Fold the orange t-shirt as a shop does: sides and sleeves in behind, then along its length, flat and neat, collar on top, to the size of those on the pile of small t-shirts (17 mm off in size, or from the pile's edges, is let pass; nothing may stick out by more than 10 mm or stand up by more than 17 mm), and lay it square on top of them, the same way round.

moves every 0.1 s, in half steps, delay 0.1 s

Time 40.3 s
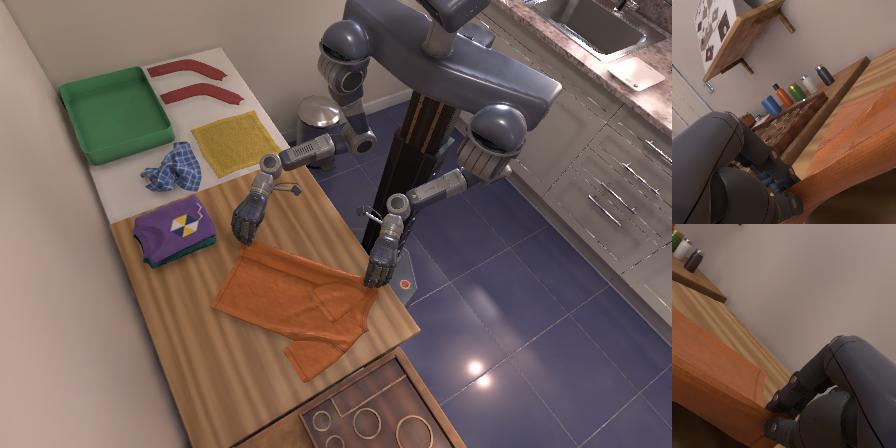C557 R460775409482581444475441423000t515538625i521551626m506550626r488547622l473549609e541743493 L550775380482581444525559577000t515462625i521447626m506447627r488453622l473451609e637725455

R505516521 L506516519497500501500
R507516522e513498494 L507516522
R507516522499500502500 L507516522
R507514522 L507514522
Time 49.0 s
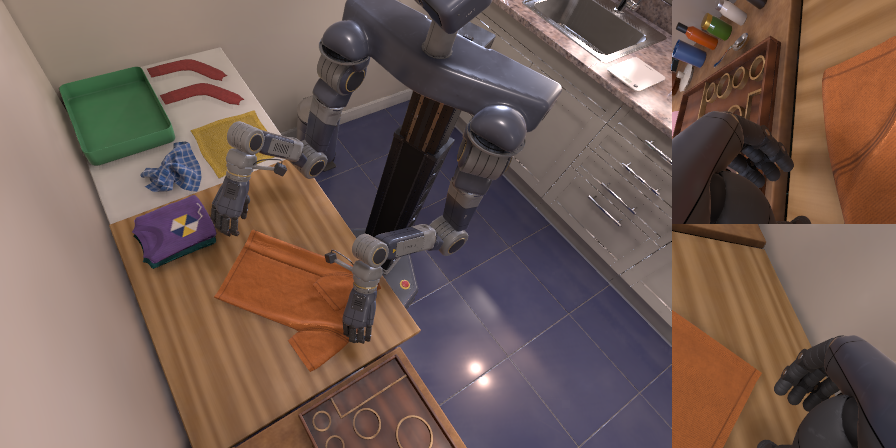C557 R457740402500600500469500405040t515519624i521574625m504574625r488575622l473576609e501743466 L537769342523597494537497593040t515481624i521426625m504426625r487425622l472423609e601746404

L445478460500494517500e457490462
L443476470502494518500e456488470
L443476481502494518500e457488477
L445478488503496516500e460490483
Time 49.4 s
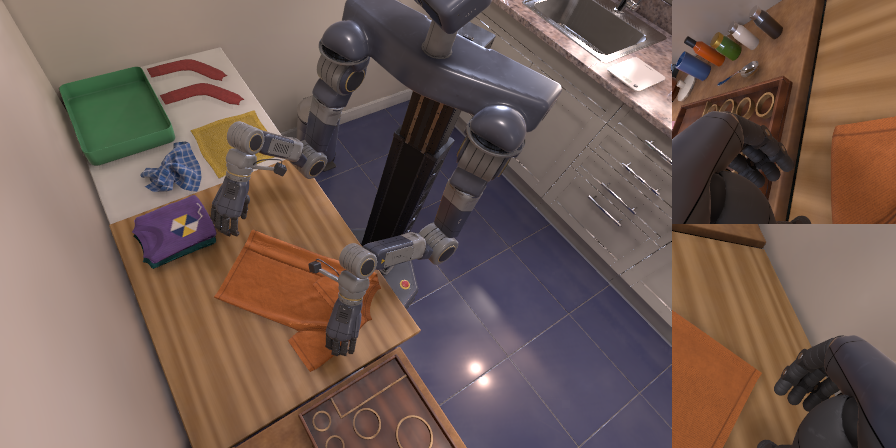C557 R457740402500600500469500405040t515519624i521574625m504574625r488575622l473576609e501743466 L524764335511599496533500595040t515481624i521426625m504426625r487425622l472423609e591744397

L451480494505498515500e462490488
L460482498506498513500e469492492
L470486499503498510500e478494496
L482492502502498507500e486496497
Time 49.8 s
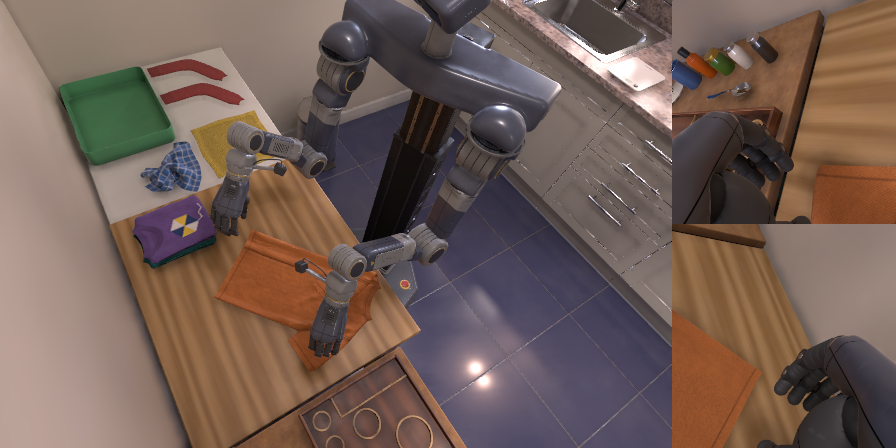C557 R457740402500600500469500405040t515519624i521574625m504574625r488575622l473576609e501743466 L514761334502600500531500595040t515481624i521426625m504426625r487425622l472423609e585742395

L493496502e494498500
hold
hold
hold
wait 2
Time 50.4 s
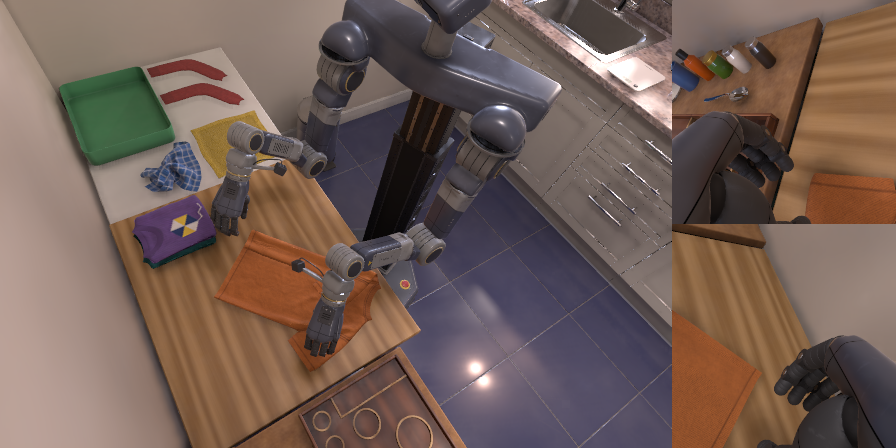C557 R457740402500600500469500405040t515519624i521574625m504574625r488575622l473576609e501743466 L512761334500600500531500595040t515481624i521426625m504426625r487425622l472423609e583742395

hold
L503498503
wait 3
R496504483t500506500i500496500m500495500r500494500l500494500 L501504498t500497500i500501500r500503500l500503500
R488512463 L501512498t501490499i500504500m500502500
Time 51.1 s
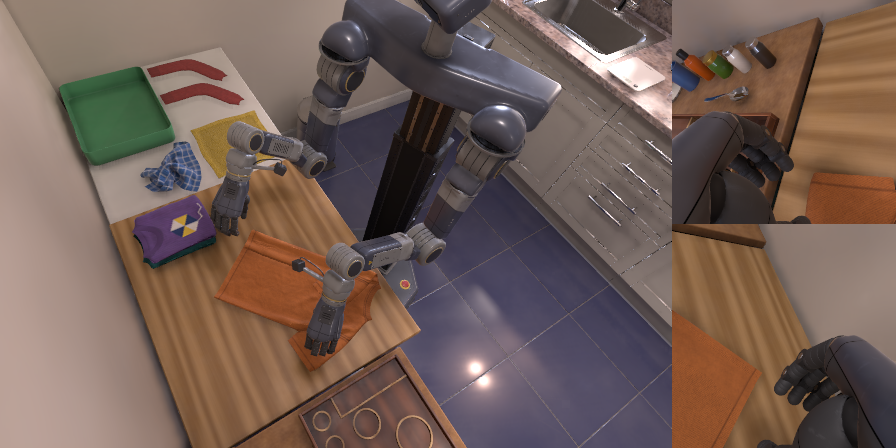C557 R457740402500600500469500405040t515519624i521574625m504574625r488575622l473576609e501743466 L513760335500600500531500595040t515481624i521426625m504426625r487425622l472423609e583742395

R486518452t500506500i500496500m500495500r500494500 L499516497t500496500i500501500m500500501r500502500
R483524449i500496500m500497500l500498500 L500518496t500490498i500505499m500503500
R482528446500500500500t500507499 L500520496t499504500i501500500m500501500
R484534445t500501500 L499522497
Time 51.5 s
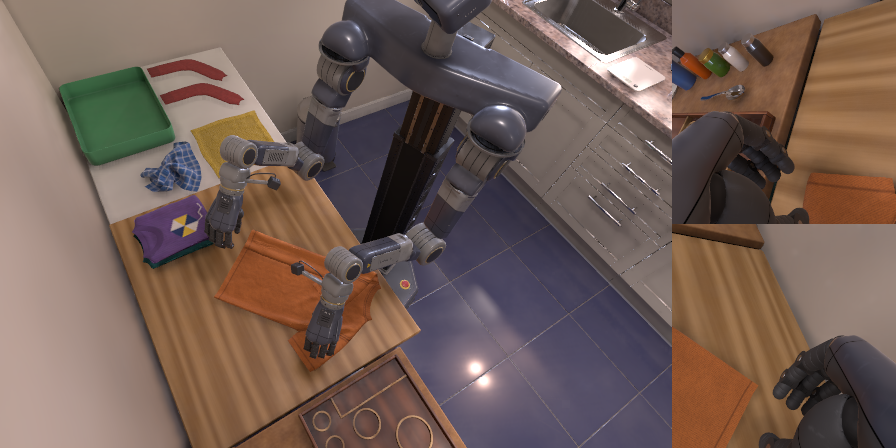C557 R454744392500600500469500405029t515526625i521570625m504569625r488569622l473571609e499741462 L512764334500600500531500595031t515474624i521428625m504427625r487428622l472426609e584742395

R484540447t500506499i500498500m500498500 L497522497t500506501i500498501
R484544451t500497500i500499500m500499500 L498524495
R487546456 L498524495
R489550462m500501500 L498524495
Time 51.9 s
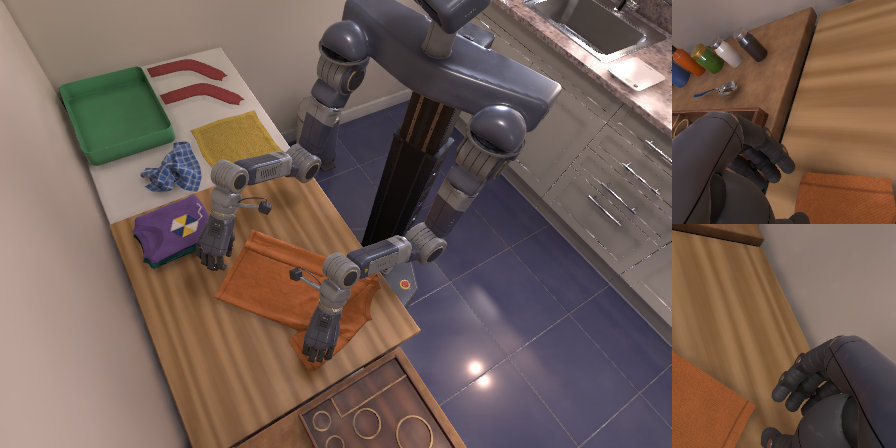C557 R449753380501600501469501405022t515530624i521567625m504567625r488568622l473570609e496740458 L511769332500600500531500595035t515478624i521428626m504428625r487428622l472426609e584742396

R490554469 L498522495
R491556473 L499522497
R493556478 L499522497
R496554483 L499518497
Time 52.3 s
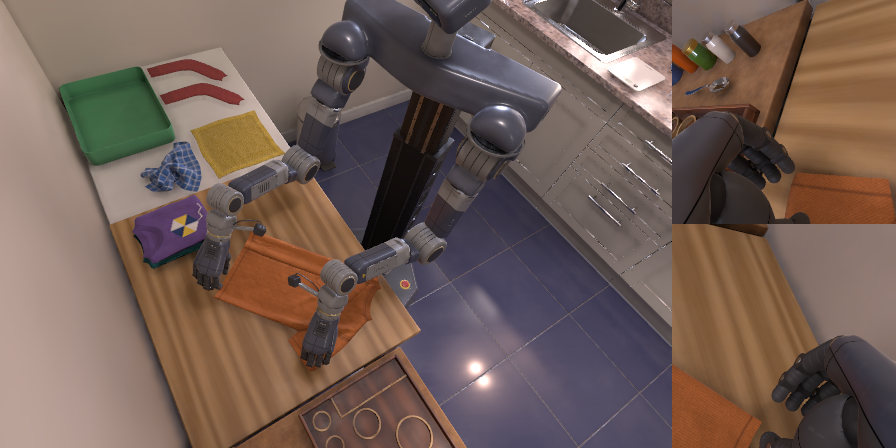C557 R447766372500600501469501405026t515526624i521567625m504568625r488568622l473570609e496739456 L511775331500600500530500595035t515478624i521428626m504428625r487428622l472426609e585742396

R498550489 L499516497
R498540493 L499512497
R499522497 L501506498
hold
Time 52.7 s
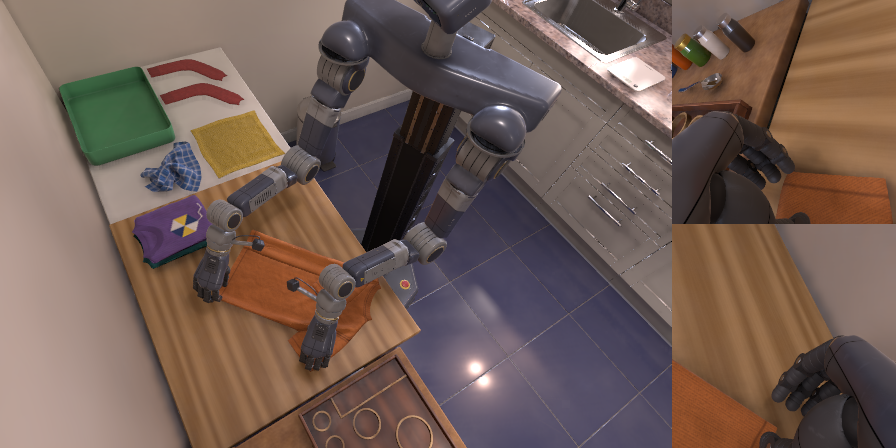C557 R445778369500600500469500405027t515526624i521567625m504568625r488568622l473570609e496739456 L510779330500600500530500595035t515478624i521428626m504428625r487428622l472426609e585742396

R502498501
hold
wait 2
R502504501 L501504503
R502510501 L501508503
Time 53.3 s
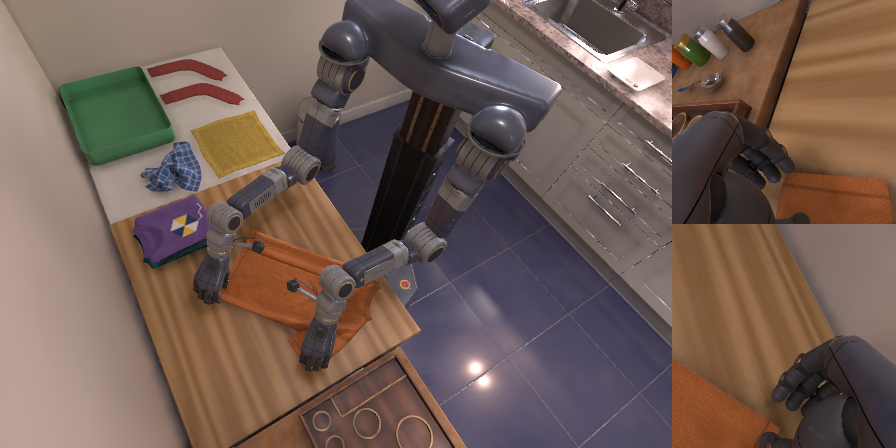C557 R445778368500600500469500405027t515526624i521567625m504568625r488568622l473570609e496739456 L510779330500600500530500595035t515478624i521428626m504428625r487428622l472426609e585742396

R502514501 L500512500
R501518503 L500516500
R501520503 L502518501
R502520501 L502518501
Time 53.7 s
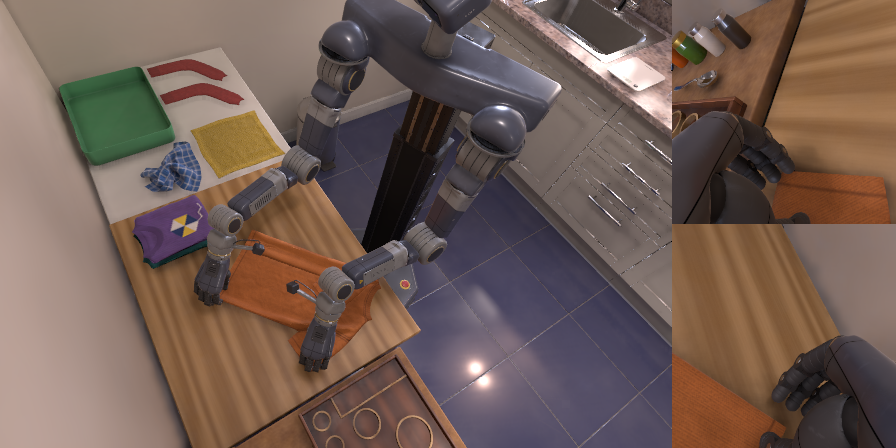C557 R445781368500600500469500405027t515526624i521567625m504568625r488568622l473570609e497739456 L510782330500600500530500595035t515478624i521428626m504428625r487428622l472426609e585742396

R502518501 L502516501
R502516501 L502516501
R502516501 L501514503
R502512501 L501510503
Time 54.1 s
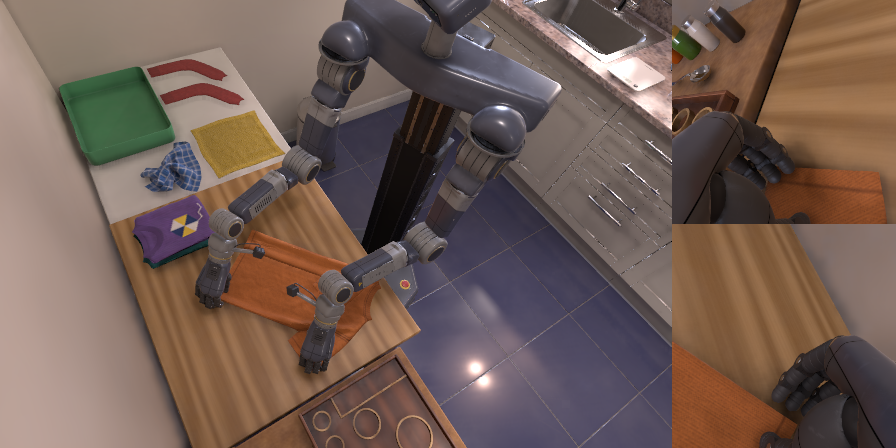C557 R445786368500600500469500405027t515526624i521567625m504568625r488568622l473570609e497739456 L510787330500600500530500595035t515478624i521428626m504428625r487428622l472426609e585743397

R501506503
R501504503 L502504501
hold
Rt500500501
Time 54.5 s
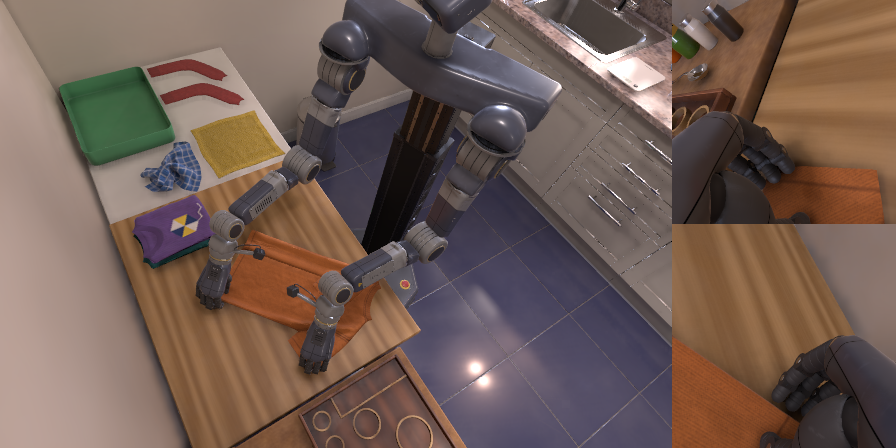C557 R445787368500600500469500405027t515526624i521567625m504568625r488568622l473570609e497739456 L510787330500600500530500595035t515478624i521428626m504428625r487428622l472426609e585743397

Lt500501500
Rt500503500i500497500m500496500r500495500l500496500 Lt500496500i500505499m500504500r500505500l500505500
Rt500506500i500496500m500495500r500494500l500495500 Ll500506500
Ri500496500m500495500r500494500l500495500 Li500505500m500504500r500506500
Ri500496500m500495500r500494500l500495500 Lt500496500i500503500m500504500r500506500l500505500
Rt500506500i500496500m500495500r500494500l500495500 Lt500496500i500503500m500504500r500506500l500505500
